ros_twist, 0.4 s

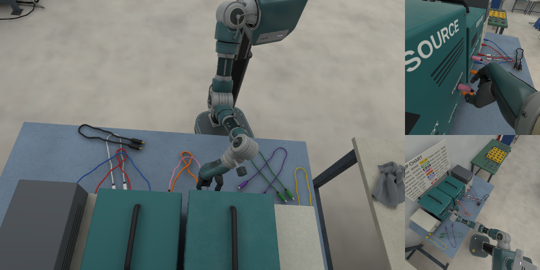R 615 -417 175, 49 -18 -85, -35 -93 -1, 18, tips 15 24 124, 15 70 125, 7 44 71, -10 39 64, -22 39 58. Base. Camera 854 -593 1108, -44 21 -87, 31 95 8

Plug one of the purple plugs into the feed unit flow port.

twist: {linear: {x: -0.131, y: 0.050, z: 0.066}, angular: {x: 0.00, y: 0.00, z: 0.01}}
gripper: {position: 0.018}
thumb: {thumb_x: 0.000, thumb_y: 0.000, thumb_z: 0.000}
index: {index_x: 0.000, index_y: 0.000, index_z: 0.000}
middle: {middle_x: 0.000, middle_y: 0.000, middle_z: 0.002}
ring: {ring_x: 0.000, ring_y: 0.003, ring_z: 0.005}
little: {little_x: 0.000, little_y: 0.000, little_z: 0.000}
cmd_vel: {linear: {x: -0.001, y: 0.000}, angular: {z: -0.001}}
